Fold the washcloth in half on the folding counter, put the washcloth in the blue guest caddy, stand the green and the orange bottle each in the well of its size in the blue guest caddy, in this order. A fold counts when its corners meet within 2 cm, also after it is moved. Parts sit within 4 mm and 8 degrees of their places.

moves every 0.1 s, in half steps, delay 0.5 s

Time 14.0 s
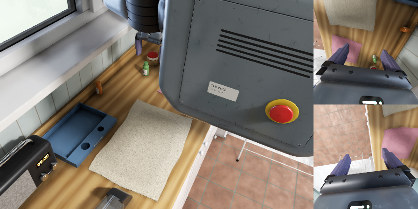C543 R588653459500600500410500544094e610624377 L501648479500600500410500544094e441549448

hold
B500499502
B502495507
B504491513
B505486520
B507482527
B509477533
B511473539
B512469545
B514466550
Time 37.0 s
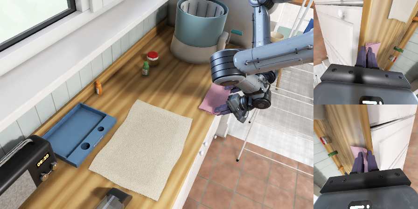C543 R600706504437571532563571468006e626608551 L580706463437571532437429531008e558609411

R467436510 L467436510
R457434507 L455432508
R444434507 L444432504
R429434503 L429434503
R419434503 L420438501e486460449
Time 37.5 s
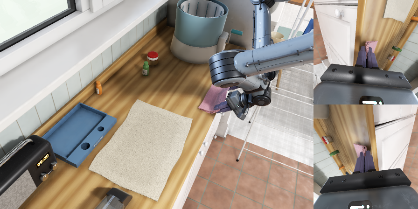C543 R597697505437571532563570468006e631606558 L577697465437571532437429532008e556607403

R415436502500498503500 L416440501e488456457
R414438504e513548467 L415440502e487454465
R408444504e493544457 L410448501e487446467
R405454505e474528455 L404456499500498500500e488440470
R402464505e451500465 L402468499e491444475
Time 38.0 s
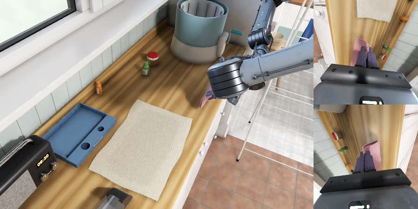C543 R583681506437571532563570468006e648614565 L562681466437571532437429532008e552599385

R398474504e437478474 L399478500e494454478
R397482506e432464477 L397484499e496464482
R401484504e433458478 L400488498e499474489
R419488506e446464481 L418492497
R444492504e461472488 L441496497
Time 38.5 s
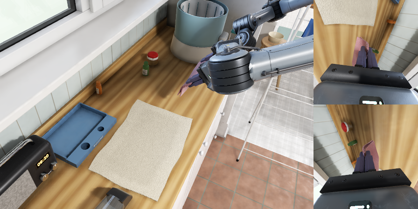C543 R555666508437571531563571468006e645623555 L535666466437571532436429531008e548585377

R472496504e479484494 L470500497
L491502495499498502500
R499500504
hold
hold
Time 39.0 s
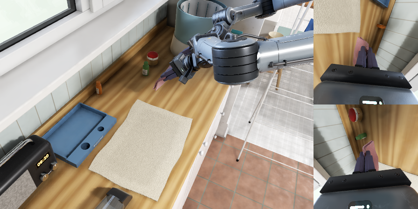C543 R532663508436571531563571468006e629614549 L512662467437571532436429531008e548578374

hold
hold
hold
hold
B501503500
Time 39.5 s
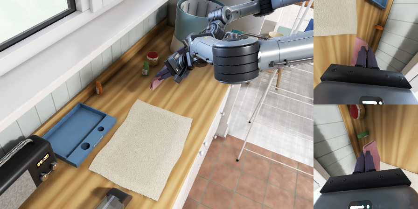C543 R531662508436571531563571468006e628614549 L510662467437571532437429531008e548578374

B504510500
B508519500
B512528500
B515535500
B517542500
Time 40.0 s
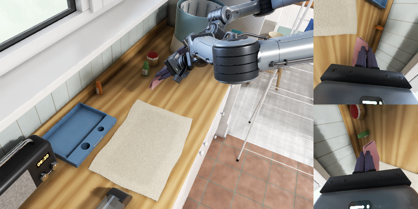C543 R531662508436571531563571469006e628614548 L510662467437571532437429531008e548578373

B520548500
B522554500
B524558500
B525560500
B526561500
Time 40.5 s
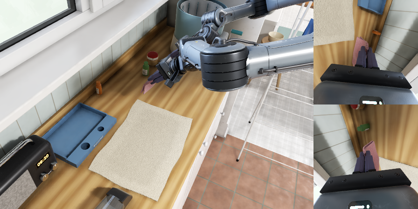C543 R517662496436571531563571469006e615614537 L497662455437571532437429531008e534578362

B526562500
L498504496 B525561500
B524558500
B523555500
B521551500
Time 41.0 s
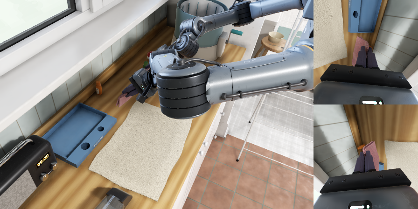C543 R494662475436571531563571468006e589614513 L474662434437571532437429531008e509578338

B519545500
B516537500
B513530500
R504500505 B509522500
B505514500
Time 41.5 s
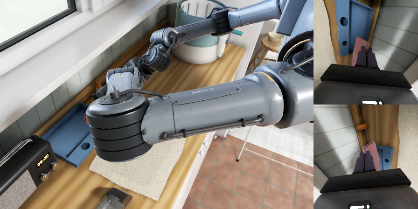C543 R468662452436571531563571468006e563614490 L447662410437571532437429531008e483578315

hold
hold
hold
hold
hold
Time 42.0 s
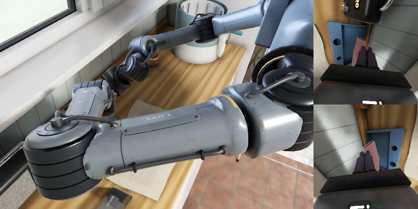C543 R453662439436571531563571468006e551614479 L433662397437571532437429531008e471578304

hold
R500500500500500500500 L500500500500500500500
hold
hold
hold
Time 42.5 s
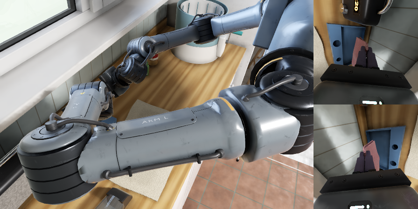C543 R453662439436571531563571468006e551614479 L433662397437571532437429531008e471578304

hold
hold
hold
hold
R486520512 L484522508499498502500
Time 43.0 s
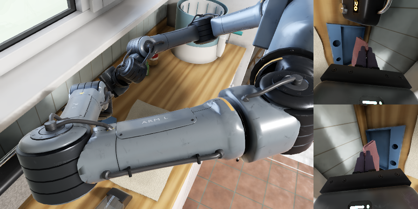C543 R453662438436571530564570468006e551614479 L433661397437571532437429531008e471578304

R469538527 L465542519
R452542536503500500500 L451550528
R440544535 L441548527
R435542535 L436546526e498522554
R436538536 L435542528e499518560
R436534536 L435538528
R441532533 L443536524
R466532521 L465536513
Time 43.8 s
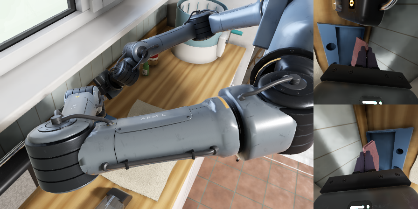C543 R443671444437571530564570469006e546609478 L423671403437571532437429531008e470583313

R493532509 L492538501
R522536494 L521538486
R542536485 L541540476
R550544481 L549548472
R549552482502502501500 L549554472
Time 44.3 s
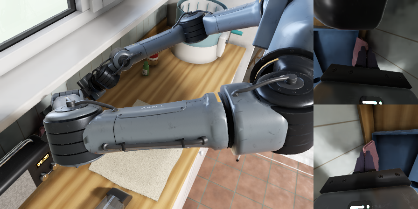C543 R428682451437572530564570469006e539607467 L408682410437571532437429531008e471589326

R545552482 L546554473e506522495
R539546485 L540550475
R525528494 L524532486
hold
hold
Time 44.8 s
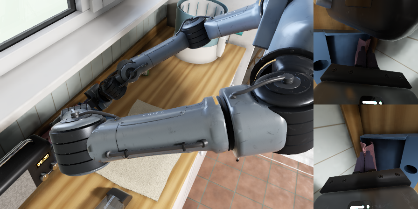C543 R438693447437571530564570469006e543613469 L418692406437570532437429531008e472595323

hold
hold
R501498506502500501540 L500502497497498500540
R499496504502500501540 L500500497497498500540
R501496506502502501540 L501500496500498500540
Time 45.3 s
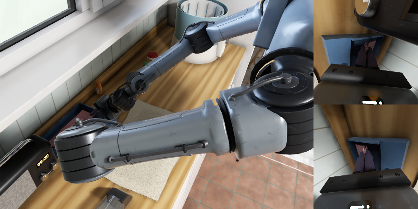C543 R444699444437571530564570469006e545616468 L423699403437571532437429531008e473597322

R500496503502502501540 L501498496500500500540
R502494497500500500540 L506496499500500500528
R505490496500500500528 L508492499
R514478495 L516482492
R524468488e508488526 L525470487
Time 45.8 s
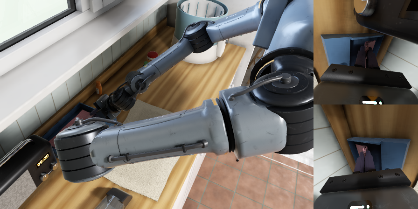C543 R444699445437571531564570469010e546616469 L423699402437571531436429531024e473597322

R535454481e514488534 L536454483
R546442477 L546442480
R552436475 L552436475
R551438474 L551436474e498466453
R531460483 L531460483
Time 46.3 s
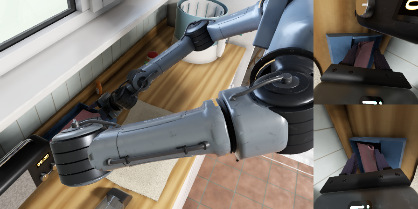C543 R448694443437571531564570469052e547614473 L427694401437571531436429531052e472594318

R509486495
L499498502
hold
R502500504500502500506 L501498496
R513500525495506496500 L500490480
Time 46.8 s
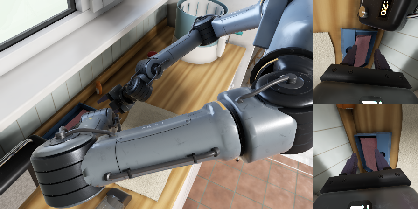C543 R459679437436571531564571469052e554615481 L439679395437571531436429531052e472586306

R525500550488512493500 L498476460
R535500573482518491500 L495464441
R542500589477522490500e566530526 L497456426
R545500596475524490500e566524526 L497450419
R545498598475522490500e561518522 L497450419
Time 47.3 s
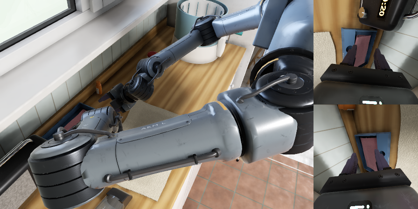C543 R461679441439573531564568465058e556617482 L439677392437571531436429531052e472585304

R546500594475522493500e554508525 L494452419
R545502596475522493500 L494452419500498500500
R543502594474520495500 L496450421
R543504594474520498500 L497454426
R543506594474520498500 L497464442
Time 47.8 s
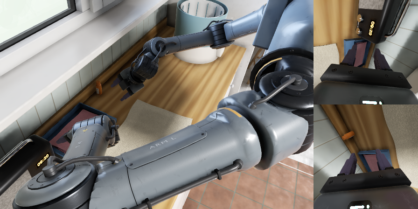C543 R472679463451583525560554441058e573624488 L438665373437571531436429531052e479576282

R542508596473520499500 L496476459
R542508596474518500500 L498488480
R543510594476516502500
R542512593476516504500
R539512593475516506500
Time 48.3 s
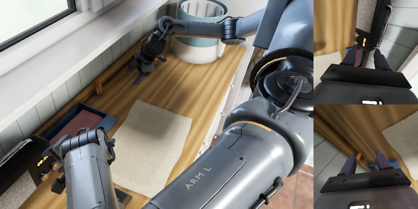C543 R485680489458590512548533419058e587621497 L437653352436571531436429530052e495571261

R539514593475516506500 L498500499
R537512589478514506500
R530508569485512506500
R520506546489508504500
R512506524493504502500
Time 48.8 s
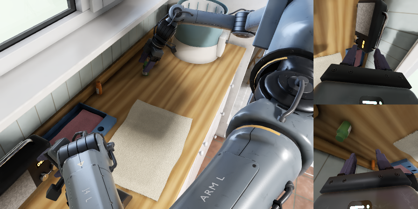C543 R496683516456590497533512406058e599616503 L437651350436571531436429530052e497571258

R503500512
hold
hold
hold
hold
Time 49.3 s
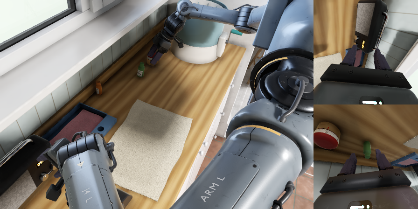C543 R503685532451587488523500403058e600613505 L437651350436571531436429530052e497571258

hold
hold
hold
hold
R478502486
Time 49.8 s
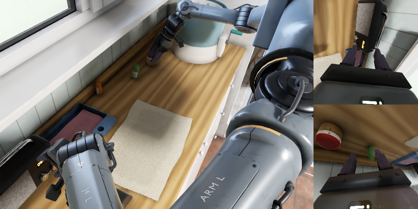C543 R503685533452587488523500403058e600613505 L437651350436571531436429530052e497571258

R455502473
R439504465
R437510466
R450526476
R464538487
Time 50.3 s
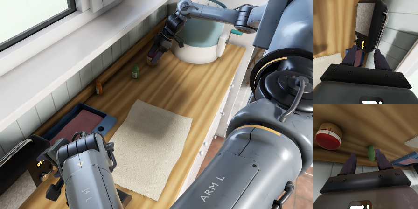C543 R500685531452587488523500403058e599614505 L437652350436571531436429530052e497571258

R473546492
R474546495502500501500
R476542494
R481536495
R488520499
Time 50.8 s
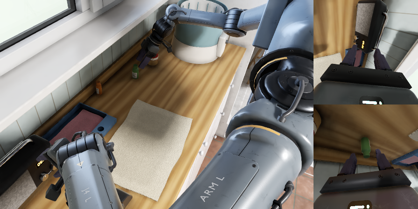C543 R487690524452587488523500403058e586616500 L437651350436571530436429530052e497571258

hold
R500500500 L502500501
R501502498500500500469
hold
hold
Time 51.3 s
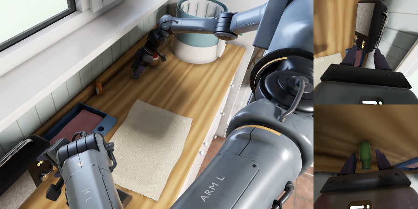C543 R481700523451586489523500403058e577617496 L437651350436571530436429530052e497571258

hold
hold
hold
hold
hold
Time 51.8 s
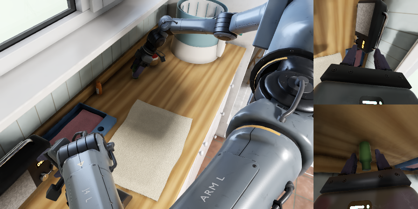C543 R481700523451586489523500403039e577618496 L437651350436571531436429530052e497571258

R498474496
R496446489
R489434471
R482438445
R474462419
R467484406
R465494399
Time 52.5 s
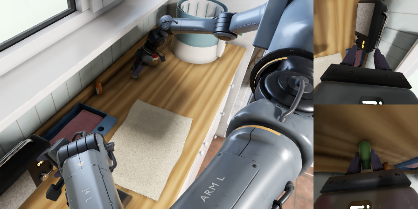C543 R481697522451587489523500403031e580617497 L437651350436571531436429530052e497571258

R464496396
R466498397
R466500397
R465498399
R465496399
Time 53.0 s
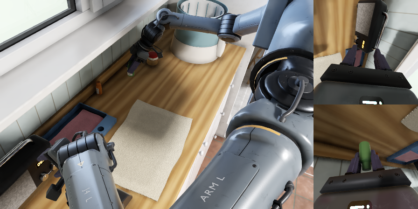C543 R474685500451587489523501403031e581622494 L437651350436571530436429530052e497571258

R465496399
R465498399
R465498399
R466498397
R466498397
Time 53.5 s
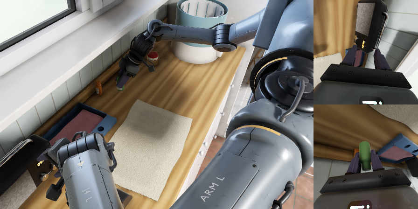C543 R465685474451587489523501403031e573627484 L437651350436571530436429530052e497571258

R465498399
R466496400e457494451
R466496400
R465498399
R466500400
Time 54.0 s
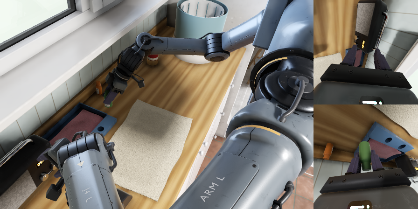C543 R454684443451587489524501403031e563630471 L437651350436571530436429530052e497571258

R471512414
R477526432
R486536459
R495538481
R499524494
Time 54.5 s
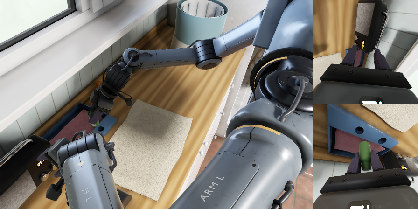C543 R445684415451587489524501403031e550628455 L437651350436571530436429530052e497570259

R501510498
hold
hold
hold
hold
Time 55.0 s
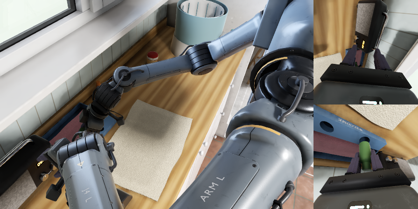C543 R441692404451587489523501403031e546626447 L437651350436571530436429530052e497570259

R499500502
R499504502
R497508500
R498510499
R498508499
R500510500
R500510500
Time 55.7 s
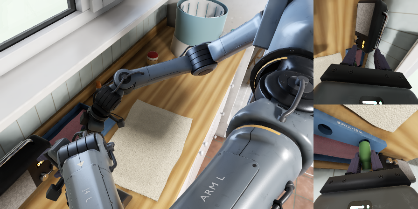C543 R441693405451587489523501403031e546626447 L437651350436571531436429530052e497570258

R500510500
R500510500
R500512500
R500512500
R500510500
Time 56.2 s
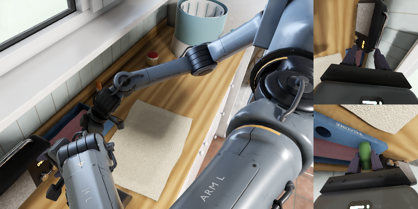C543 R441696404451587489524501403031e546626446 L437651350436571531436429530052e497570258

R502506501
hold
hold
R500502500500500500517
hold
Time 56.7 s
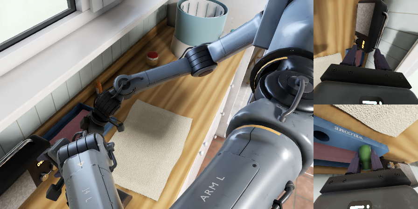C543 R441699404451586489523501403031e546626445 L437651350436571531436429530052e497570258

hold
hold
hold
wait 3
R513476503
R528450506
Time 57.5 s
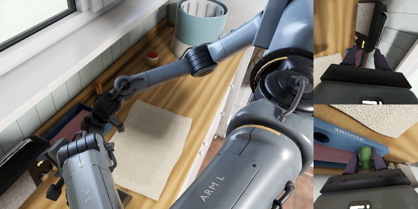C543 R441699404451587489523500403048e546626445 L437651350436571531436429530052e497571258

R540432514498502499500e532518543
R542422525499504502500
R530438556499514504500
R515464588498522509500
R505480605499526512500
R502488608499528512500
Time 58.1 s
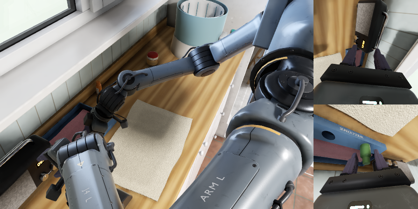C543 R447690406451586489523500403048e551630451 L437651350436571531436429530052e497570258

R502494608499530512500
R502500608501528511500e535496553
R501508610501528511500e532492550
R501510610501528511500e531490545
R505516608503528512500
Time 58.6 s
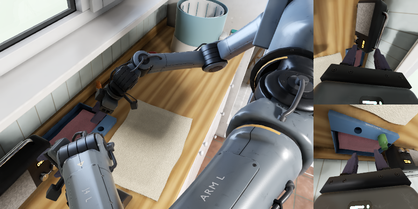C543 R451679432442581500500500400048e563633465 L437651350436571531436429530052e497570259

R505520608503528512500
R505524605504528511500
R503524601504526511500
R503520578504520508500
R502514552504514505500
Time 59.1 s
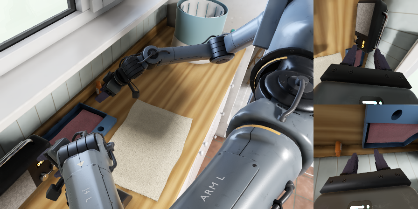C543 R451681459436575516476500403048e572632477 L437651350436571531436429530052e497570258

R499506527502508504500
R500502510
hold
hold
R487518507
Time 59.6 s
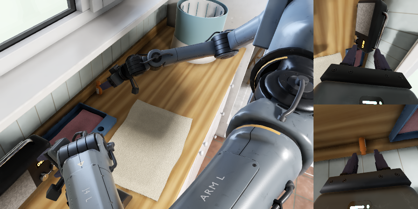C543 R452687483435569532456500410048e575630481 L437651350436571531436429530052e497570259

R472534516e465494486
R465538519e456490481
R465536519
R468536515
R475528513
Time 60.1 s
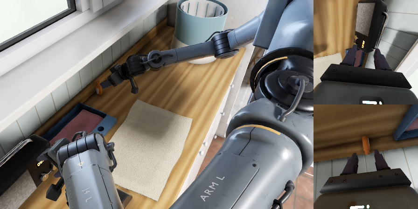C543 R451689485435568533455500411048e574630481 L437651350436571531436429530052e497570259

R485514509
hold
hold
R500500500500500500471
hold
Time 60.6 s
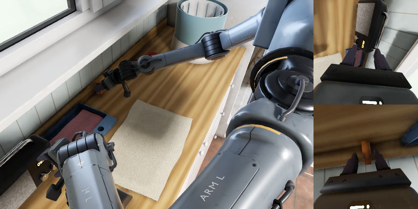C543 R442699490435568533455500411048e562628474 L437651350436571530436429530052e497570259

hold
hold
hold
hold
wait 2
R500500500500500500495
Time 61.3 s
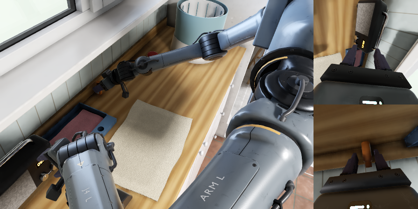C543 R442699490435568533455500411033e561628473 L437651350436571531436429530052e497570259

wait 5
R501476496
R501450488
R504438472500496500500
R506440449500492500500
R512458423500488500500
R514478404500484500500e513508503
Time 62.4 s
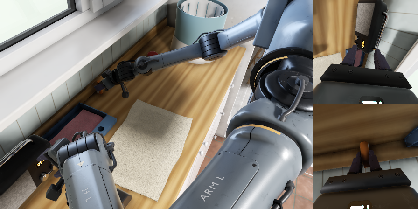C543 R442697489435568533455500411024e562628474 L437651350436571531436429530052e497570259

R515492395500482500500
R514496397500482500500
R515498395500482500500
R517496394500482500500
R517496394500482500500
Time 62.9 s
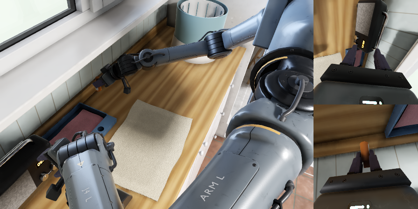C543 R445684470432568526465500406024e568629478 L437651350436571531436429530052e497570259

R516498398500482500500e492506484
R514512414500486500500e489504484
R509526433500490500500e490506480
R506536459500494500500e494506482
R504536482
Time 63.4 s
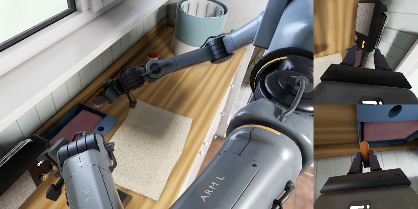C543 R449683441428568514481500402024e569633474 L437651350436571531436429530052e497570259

R501524496
R500510497
R500502500
hold
hold
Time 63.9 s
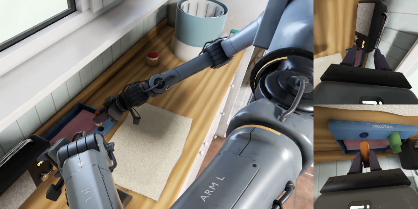C543 R451690428427568509488501401024e567634469 L437651350436571530436429530052e497570258

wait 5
R502502501
R506504499
R508506499
R507508501
R503512500
R501512498
